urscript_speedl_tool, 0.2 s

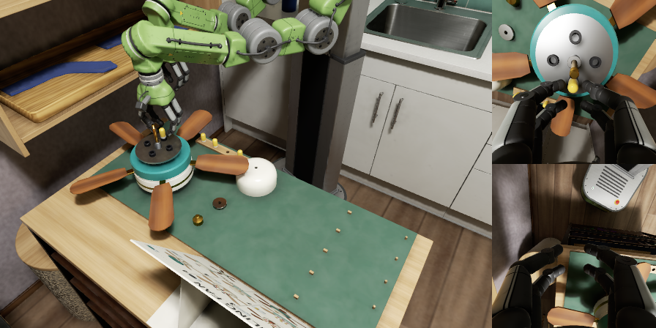R -268 648 1085, 0 100 0, 89 0 -45, 31, tips 18 -24 146, 18 23 146, -18 23 146, -18 -23 146. L -248 619 805, 1 100 1, -96 0 28, 24, tips 18 19 146, 18 -21 147, -18 -18 146, -18 18 146. Base. Camera 786, -2 69 72, 100 3 0

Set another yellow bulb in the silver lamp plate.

speedl(in_tool([0.000, 0.000, 0.000, 0.00, 0.00, 0.00]), a=5) # right
rq_move(192) # right
set_thumb([0.000, 0.000, 0.000]) # right
set_index([0.000, 0.000, 0.000]) # right
set_middle([0.000, 0.000, 0.000]) # right
set_ring([0.000, 0.000, 0.000]) # right
speedl(in_tool([-0.017, -0.008, -0.064, 0.00, 0.00, 0.00]), a=5) # left
rq_move(211) # left
set_thumb([0.000, 0.000, 0.000]) # left
set_index([0.000, 0.000, 0.000]) # left
set_middle([0.000, 0.000, 0.000]) # left
set_ring([0.000, 0.000, 0.000]) # left
set_base([0.000, 0.000, 0.00])
